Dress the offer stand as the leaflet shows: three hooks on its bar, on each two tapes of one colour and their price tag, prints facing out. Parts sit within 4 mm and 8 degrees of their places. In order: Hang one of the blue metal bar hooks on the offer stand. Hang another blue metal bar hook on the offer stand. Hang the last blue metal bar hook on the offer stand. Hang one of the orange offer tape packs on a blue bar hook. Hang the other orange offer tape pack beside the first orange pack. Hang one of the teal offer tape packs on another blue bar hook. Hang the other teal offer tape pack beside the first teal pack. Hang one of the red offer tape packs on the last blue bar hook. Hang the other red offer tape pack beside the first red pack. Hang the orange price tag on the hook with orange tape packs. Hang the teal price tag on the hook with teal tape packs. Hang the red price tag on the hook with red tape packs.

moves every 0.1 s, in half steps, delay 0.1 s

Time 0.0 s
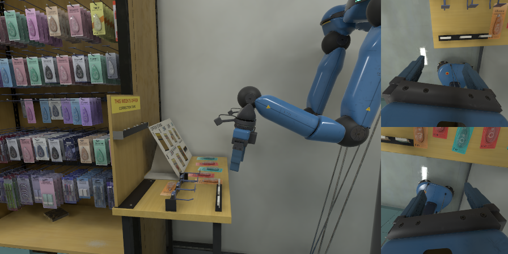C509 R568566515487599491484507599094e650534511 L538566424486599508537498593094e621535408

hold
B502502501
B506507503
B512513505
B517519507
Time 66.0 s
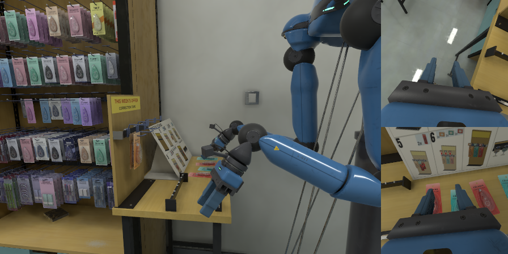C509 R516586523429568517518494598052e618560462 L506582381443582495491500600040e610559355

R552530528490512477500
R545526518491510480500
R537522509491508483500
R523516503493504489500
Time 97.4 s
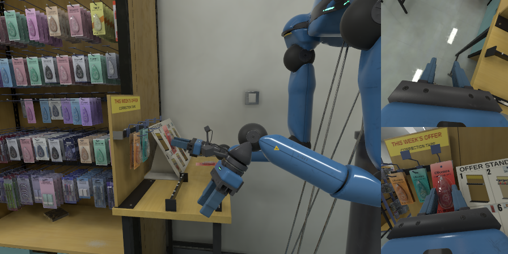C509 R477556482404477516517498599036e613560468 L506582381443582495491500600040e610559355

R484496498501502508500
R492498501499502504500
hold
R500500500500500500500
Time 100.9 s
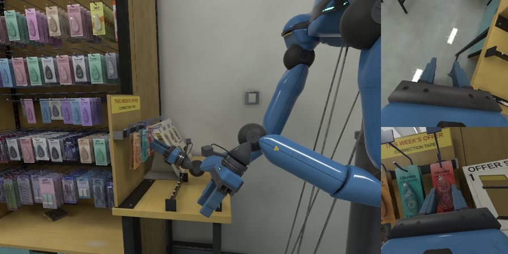C509 R455558484414452516519500598036e579555470 L506582381443582495491500600040e610559355

hold
hold
R500500500502500501516
hold
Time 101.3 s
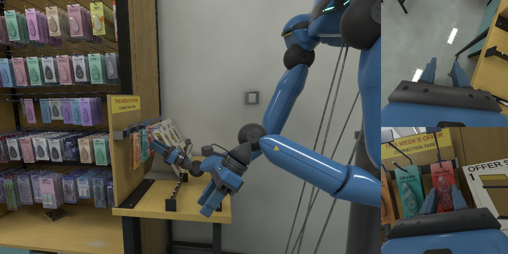C509 R455558484414451517519500598036e578555470 L506582381443582495491500600040e610559355

R500498500500500500500
hold
hold
hold
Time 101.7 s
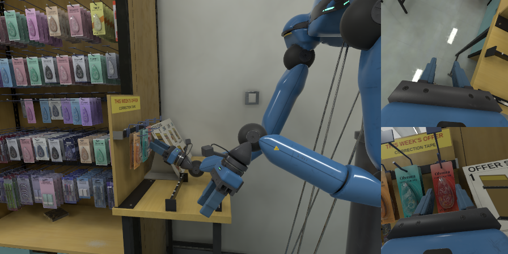C509 R455558484414451516519500598052e578555470 L506582381443582495491500600040e610559355

R502500501
hold
hold
R500500500
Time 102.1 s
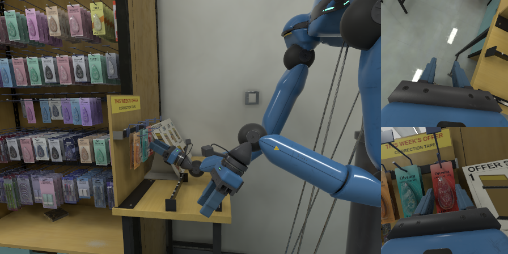C509 R455558484414451516519500598052e578555470 L506582381443582495491500600040e610559355

hold
hold
R515502497
R531504496
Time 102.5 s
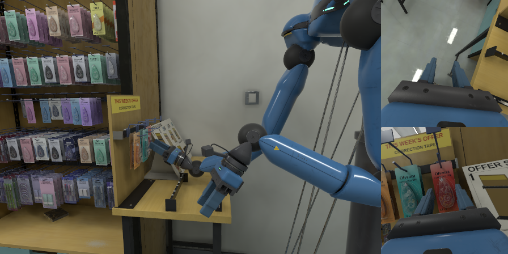C509 R455558484414451516519500598052e578555470 L506582381443582495491500600040e610559355

R540506498501502493500
R542508505503502487500
R541512525503506480500
R538514548504510472500
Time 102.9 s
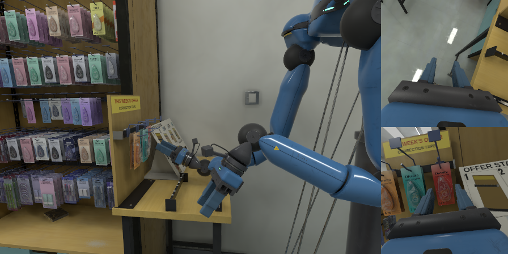C509 R464560485411457517520497598052e589558470 L506582381443582495491500600040e610559355

R537516560505510468500
R536518564503512467500
R538520565503512467500
R539520567503510467500
